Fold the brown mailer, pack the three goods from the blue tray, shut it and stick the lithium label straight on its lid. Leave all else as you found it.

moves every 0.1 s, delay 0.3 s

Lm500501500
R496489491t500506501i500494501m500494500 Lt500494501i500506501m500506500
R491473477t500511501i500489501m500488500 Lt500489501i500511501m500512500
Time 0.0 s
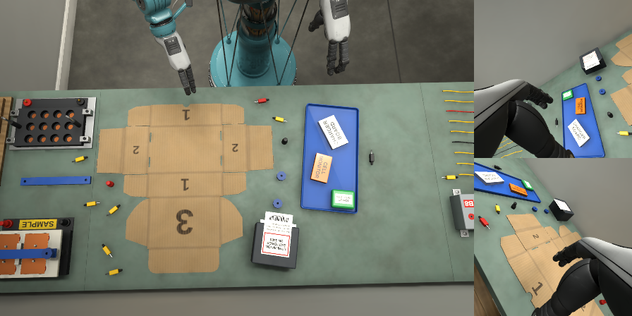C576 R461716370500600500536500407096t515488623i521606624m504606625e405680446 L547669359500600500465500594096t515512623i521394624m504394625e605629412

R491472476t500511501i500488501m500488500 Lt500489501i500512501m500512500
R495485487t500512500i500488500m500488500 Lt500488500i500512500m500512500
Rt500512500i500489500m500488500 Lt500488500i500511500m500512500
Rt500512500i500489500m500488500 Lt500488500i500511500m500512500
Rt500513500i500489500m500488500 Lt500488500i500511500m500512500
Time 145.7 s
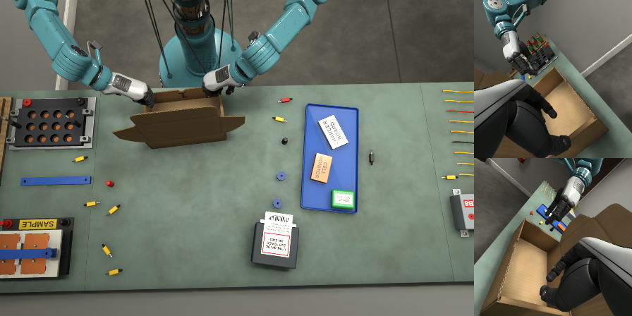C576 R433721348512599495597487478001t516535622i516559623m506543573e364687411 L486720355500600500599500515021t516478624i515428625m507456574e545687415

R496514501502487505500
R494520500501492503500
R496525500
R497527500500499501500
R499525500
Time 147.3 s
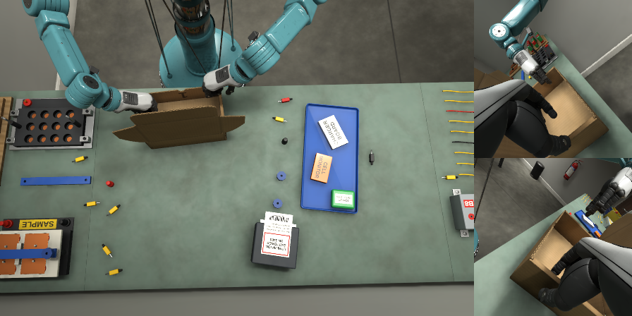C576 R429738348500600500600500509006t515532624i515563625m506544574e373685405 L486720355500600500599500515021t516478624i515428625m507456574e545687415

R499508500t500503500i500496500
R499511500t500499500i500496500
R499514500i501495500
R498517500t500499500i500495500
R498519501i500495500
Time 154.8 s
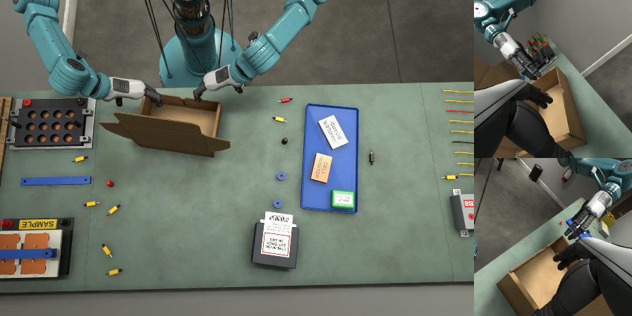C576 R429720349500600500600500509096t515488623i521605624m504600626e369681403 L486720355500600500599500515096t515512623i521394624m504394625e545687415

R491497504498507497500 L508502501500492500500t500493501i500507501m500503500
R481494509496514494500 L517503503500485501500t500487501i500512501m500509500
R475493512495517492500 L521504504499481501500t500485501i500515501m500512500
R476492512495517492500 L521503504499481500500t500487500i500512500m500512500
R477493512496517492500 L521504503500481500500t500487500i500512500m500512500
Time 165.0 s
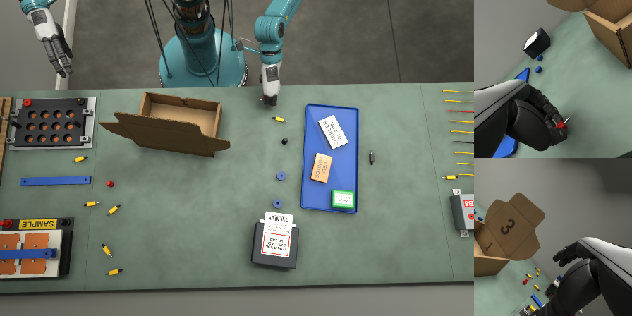C576 R383704371521582447530443424096t515488623i521605624m504607625e342691482 L520745363501600496481504598007t515467624i521443625m504446626e546706455

L500508500
hold
hold
hold
hold
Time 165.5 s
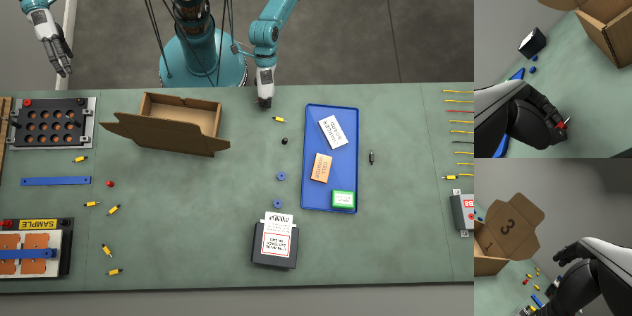C576 R383704371521582447530443424096t515488623i521605624m504607625e342691482 L518748363501600496482504598007t515467625i521443625m505446626e545707455

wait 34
Lt500490497i500505498m500505497
Lt500497499i500502499m500502499
Lt500501500i500499500m500499500
Lt500501500i500499500m500499500
Lt500502500i500498500m500498500
Lt500503500i500498500m500498500
Lt500506500i500494500m500493500
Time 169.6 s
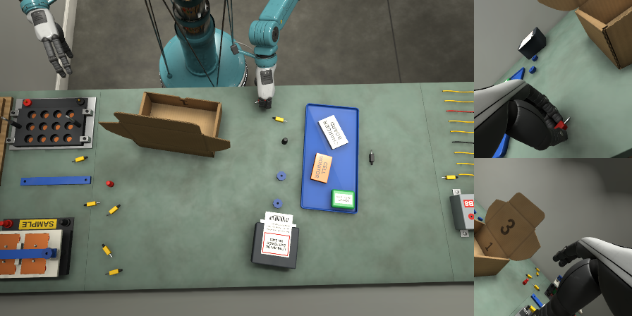C576 R383704371521582447530443424096t515488623i521605624m504607625e342691482 L518748363500600496482504598009t515468625i521442625m505444626e545707455

Lt500512500i500489500m500487499
Lt500513499i500491500
Lt500512499i500495500
L500501501t500508500m500498500
hold
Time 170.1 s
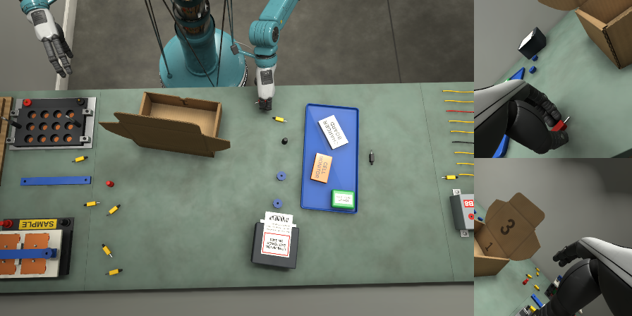C576 R383704371521582447530443424096t515488623i521605624m504607625e342691482 L518749363500600496481504598024t515473624i521434625m504435625e545707455

hold
Lt500501500
L500500500t500500501
L500494500t500499501
L500489500t500498501
L500490500t500495500
hold
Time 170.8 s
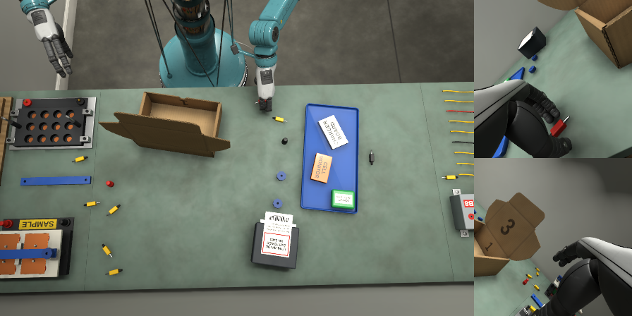C576 R383704371521582447530443424096t515488623i521605624m504607625e342691482 L518749363500600497481503598035t515481624i521431625m504430625e545707455

Lt500496500
hold
Lt500499500
hold
hold
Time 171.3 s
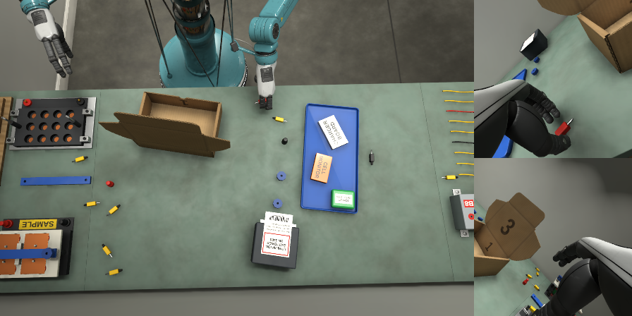C576 R383704371521582447530443424096t515488623i521605624m504607625e342691482 L518745363500600497481503598031t515477625i521431625m504430625e545707454

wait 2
L500482500t500501500i500499500m500499500
L502464500t500507500i500493500m500494500
L508459500t500512500i500488500m500488500
L517467502500499500500t500516500i500484500m500484500
L531476504500498500500t500516500i500484500m500484500e523488502
L543484505500497500500
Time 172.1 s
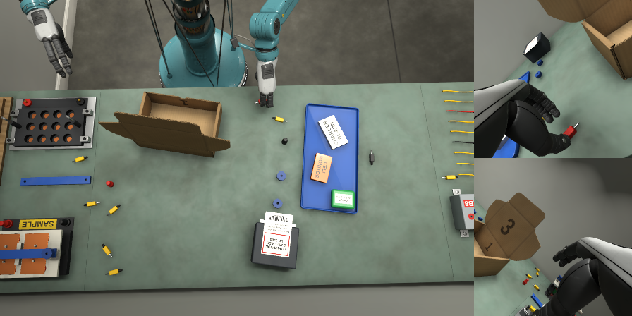C576 R383704371521582447530443424096t515488623i521605624m504607625e342691482 L519736363501600496482504598037t515479625i521427625m504427625e547706452

L551490506500496500500i500495500
L554493506500496500500
L555493506500495500500
L555493506500495500500
L555493507500496499500
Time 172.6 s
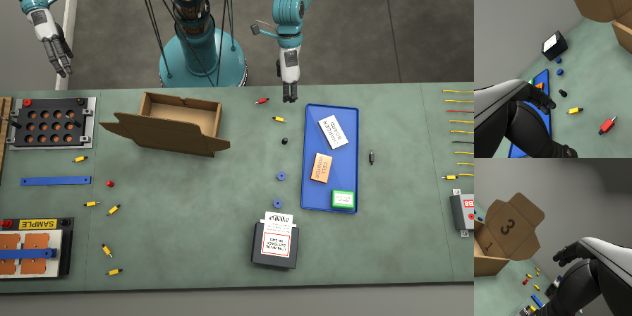C576 R383704371521582447530443424096t515488623i521605624m504607625e342691482 L536727365501600496478504597072t515496625i521409625m504410625e557700455

L555493507500496499500
L555493506500496500500
L555493506500495500500
L555493506500495500500
L555493507500496499500
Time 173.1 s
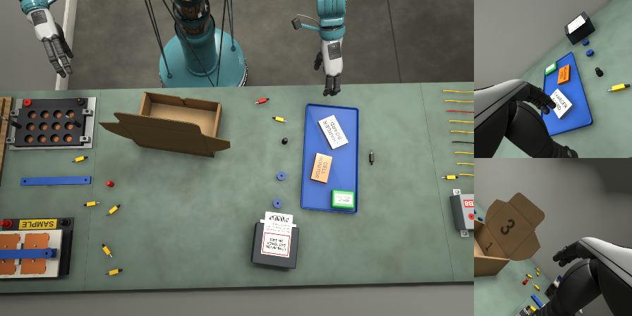C576 R383704371521582447530443424096t515488623i521605624m504607625e342691482 L564723368501600496470504595073t515497625i521409625m504409625e569691464

L555493506500496499500
L555493506500496500500
L555493506500495500500
L552493506500496499500
L533496504500497499500
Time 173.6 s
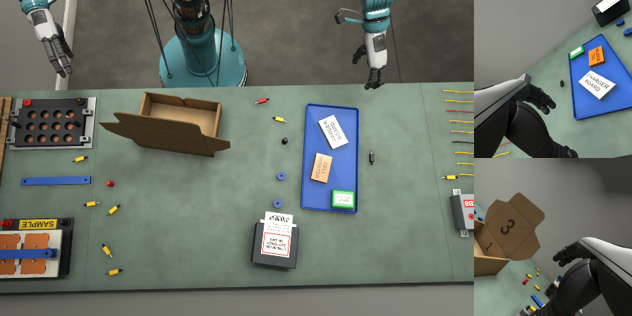C576 R383704371521582447530443424096t515488623i521605624m504607625e342691482 L593719372501600496463504593073t515497625i521409625m504409625e575683467

L512499502
hold
hold
hold
hold
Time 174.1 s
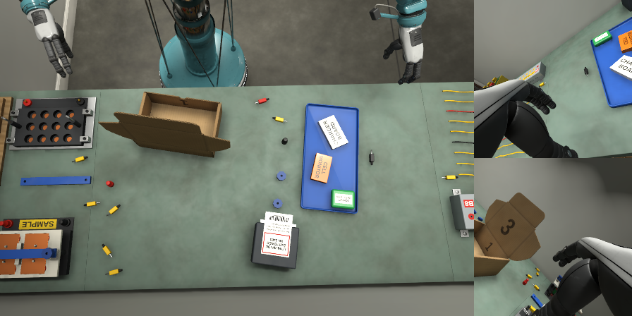C576 R383704371521582447530443424096t515488623i521605624m504607625e342691482 L613717374501600496458504591073t515497625i521409625m504409625e578678465

L500500500
B500501498
B500506490
B500514477
B500523462
B501531450
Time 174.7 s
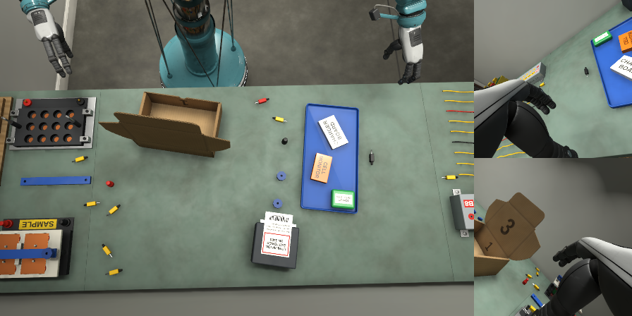C576 R382704371521582446529443424096t515488623i521605624m504607625e342691482 L612717373502600496458504591073t515497625i521409625m504409625e579678465

B501536440
B502540432
B502543428
B502543427
B502541430
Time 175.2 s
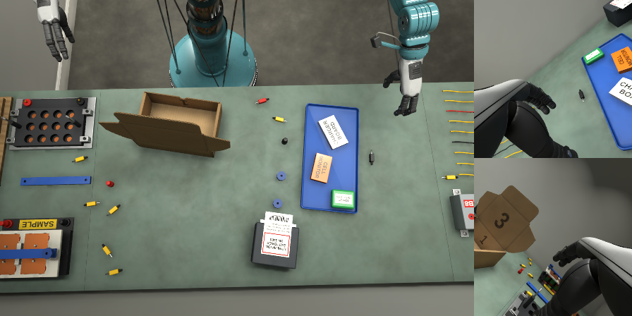C576 R380704387509582443513443419096t515488623i521605624m504607625e364691503 L606717342501600496477504597073t515497625i521409625m504409625e591678439

B502538435
B501534444
B501527454
B500519467
B500510482
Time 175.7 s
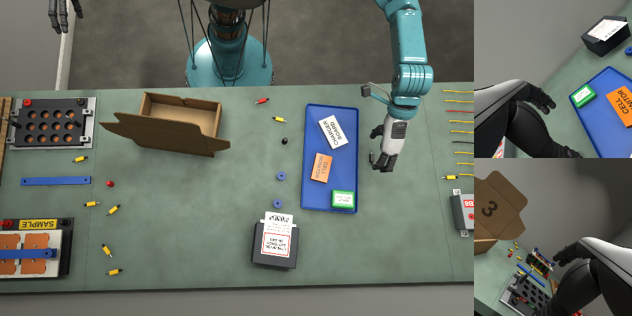C576 R382704406495582443493443418096t515488623i521605624m504607625e395691523 L589717306500600496503504600073t515497625i521409625m504409625e599678403

hold
hold
hold
hold
hold
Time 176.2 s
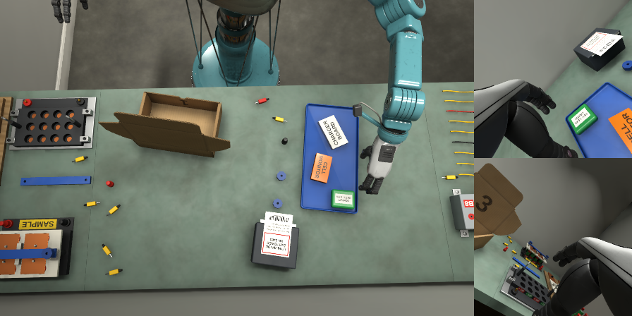C576 R383704411491582443487443419096t515488623i521605624m504607625e404691527 L583717298500600496509504599073t515497625i521409625m504409625e600678394

hold
hold
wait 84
L495515488
L490530476500501500500
L488538469
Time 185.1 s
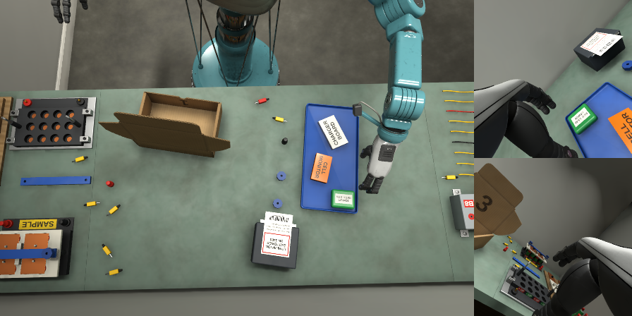C576 R383704411491582443487443419096t515488623i521605624m504607625e404691527 L583717298500600496509504599073t515497625i521409625m504409625e600678394

L489537470500501500500
L491535477500501500500
L493533484
L496529492
L499523497
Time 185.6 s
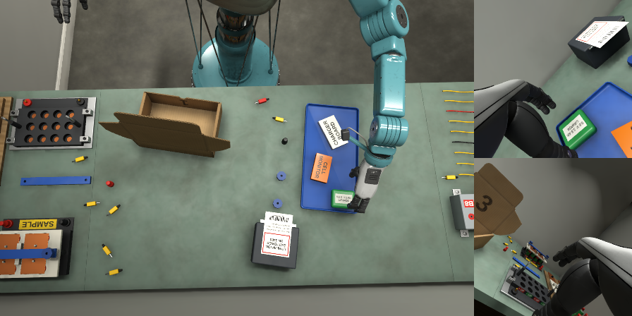C576 R383704411491582443487443419096t515488623i521605624m504607625e404691527 L579732286499600497510503599073t515497625i521409625m504409625e590681384

L500517500
L500512501
L500506505
L501502509
L502500512
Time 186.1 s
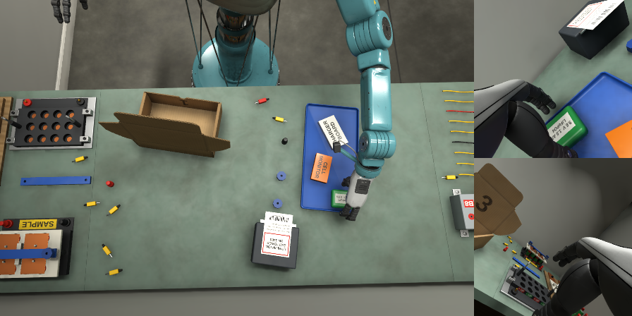C576 R383704411491582443487443419096t515488623i521605624m504607625e404691527 L577745283499600497511503599073t515497625i521409625m504409625e582684379

L502500512
L501501510
L501502508
L500505505
L500507502
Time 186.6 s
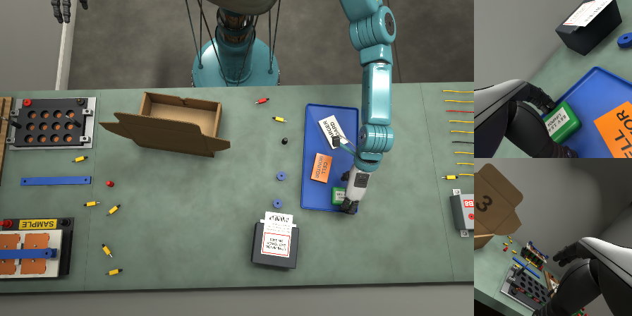C576 R383704411491582443487443419096t515488623i521605624m504607625e404691527 L578746288500600496511504599073t515497625i521409625m504409625e585686383

L500506500
hold
hold
hold
hold
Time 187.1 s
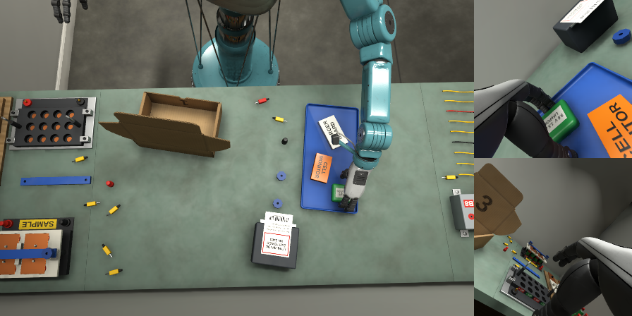C576 R383704411491582443487443419096t515488623i521605624m504607625e404691527 L578748289499600496511504599074t516498625i521409625m504409625e586687385

hold
Lt499500499
hold
hold
Lt499499500
hold
hold
hold
hold
hold
hold
Lt499499501
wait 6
Li500502500m500502500
Lt500497500i500505500m500505500
hold
Li500505500m500505500
Li500505500m500505500
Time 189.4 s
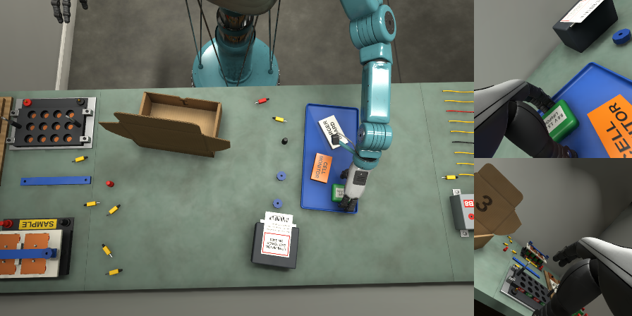C576 R383704411491582443487443419096t515488623i521605624m504607625e404691527 L578748289499600497511503599072t515497625i521410625m504410625e585687385

Lt500497500i500505500m500505500
Li500505500m500505500
Lt500497500i500505500m500505500
Lt500496500i500505500m500505500
Li500505500m500505500
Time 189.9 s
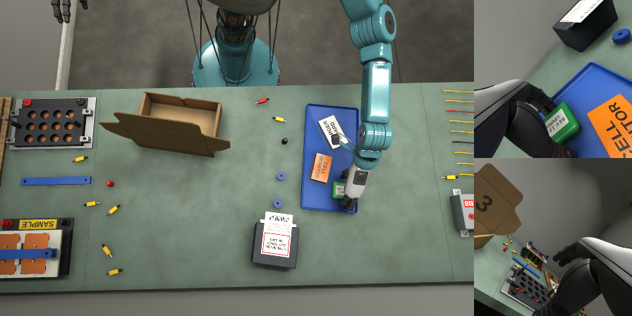C576 R383704411491582443487443419096t515488623i521605624m504607625e404691527 L578748289499600497511503599063t515496625i521417625m504417625e586687385

Lt500496500i500505500m500505500
Lt500496500i500505500m500505500
Lt500495500i500505500m500505500
Lt500498500i500501500m500501500
Lt500492500i500503499m500501499
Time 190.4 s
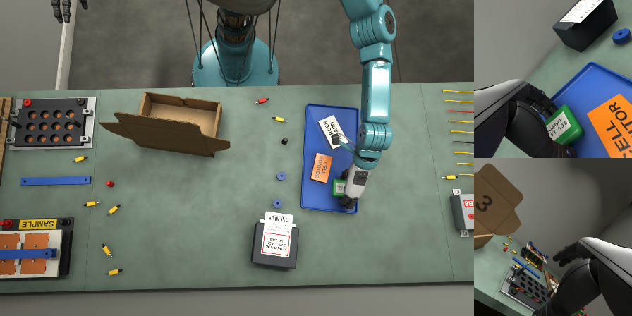C576 R383704411491582443487443419096t515488623i521605624m504607625e404691527 L578748289500600497511503599054t515494625i521425626m504424625e586687385

Lt500487500i500506499m500502499
Lt500486500m500503499
Lt501486499i500508499m500504499
L500500499m500505499
L500496499
L500489500
